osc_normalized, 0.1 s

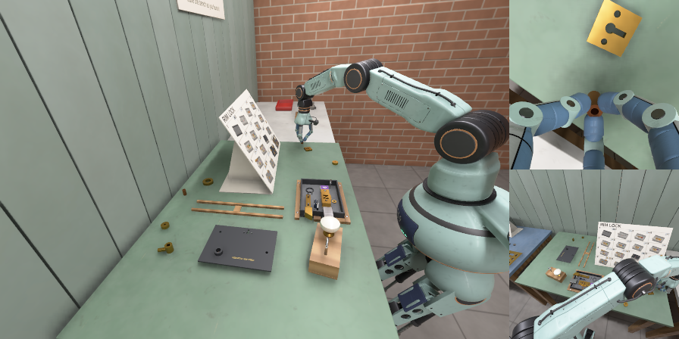R 413 -529 39, 1 0 -100, 97 25 1, 8, tips 0 -12 146, 11 6 147, -11 6 146. Base. Camera 411 672 524, 20 -85 -49, -98 -20 -6

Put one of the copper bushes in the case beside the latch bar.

[0.000, 0.000, 0.019, -0.001, 0.006, 0.000, 1.00, 0.000, 0.000, 0.000, 0.000, 0.000, 0.000, 0.000, 0.000, 0.000, 0.000, 0.000, 0.000]
